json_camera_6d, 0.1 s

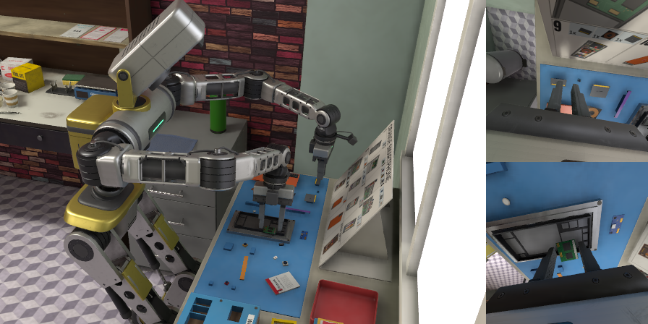R 80 181 1536, -7 96 28, 98 12 -15, 43. L 254 37 1729, -2 85 53, -33 49 -80, 17. Base. Camera 994, 2 -85 -53
{"right": {"position": [0.080, 0.181, 1.536], "rotation": [0.179, -0.265, 0.948, 0.981, 0.117, -0.152], "gripper": 0.043}, "left": {"position": [0.254, 0.037, 1.729], "rotation": [0.942, 0.191, -0.275, -0.334, 0.491, -0.805], "gripper": 0.017}, "base": [0.000, 0.000, 0.000]}

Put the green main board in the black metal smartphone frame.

{"right": {"position": [0.080, 0.183, 1.538], "rotation": [0.178, -0.264, 0.948, 0.982, 0.116, -0.152], "gripper": 0.043}, "left": {"position": [0.254, 0.038, 1.729], "rotation": [0.942, 0.191, -0.275, -0.334, 0.491, -0.805], "gripper": 0.017}, "base": [0.000, 0.000, 0.000]}
